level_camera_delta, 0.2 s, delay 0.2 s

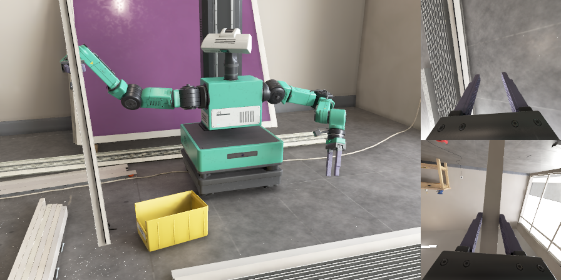R -463 176 1319, 39 -1 -92, 92 -1 39, 38. L 476 614 1406, -15 88 -45, -22 41 88, 50. Camera 791, -1 31 95, 100 2 0

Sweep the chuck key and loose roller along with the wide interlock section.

R511514444495500497492 L500500500500500500500
